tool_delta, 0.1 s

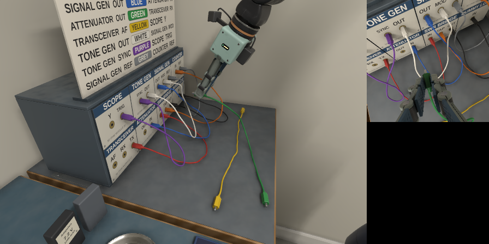R 49 236 569, -42 86 27, 53 -1 85, 14. Camera 440, -1 51 86, 100 3 0

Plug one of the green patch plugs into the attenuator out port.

R487456535505500492486
